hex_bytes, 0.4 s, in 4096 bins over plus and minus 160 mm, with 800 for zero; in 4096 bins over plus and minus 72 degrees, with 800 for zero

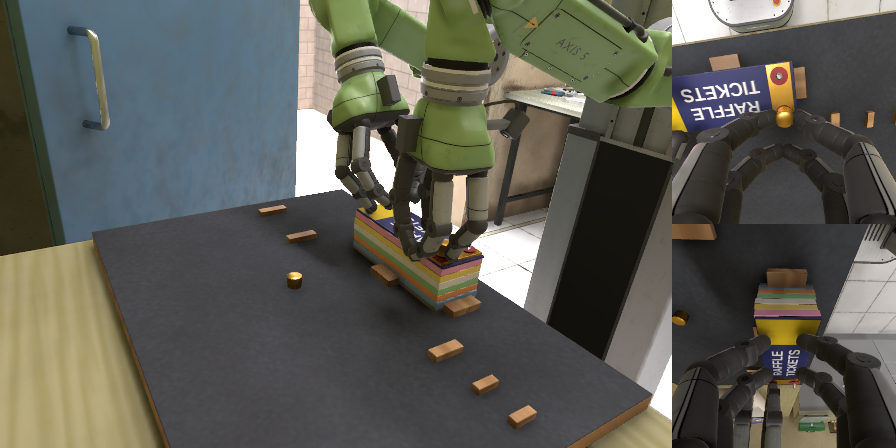R 81 237 578, 29 86 -42, 83 0 56, 23, tips 19 -20 146, 18 20 146, -18 20 147, -18 -20 147. L 109 240 463, 0 100 0, 37 0 -93, 10, tips 19 13 146, 18 -13 147, -18 -6 145, -18 5 145. Base. Camera 1235, 2 43 90, 100 -6 0

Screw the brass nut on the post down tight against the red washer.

800800800800800800C3B8007F480080080080080080080080080080085474C806801808D79FFF800800800800800800800800800800800800800800800
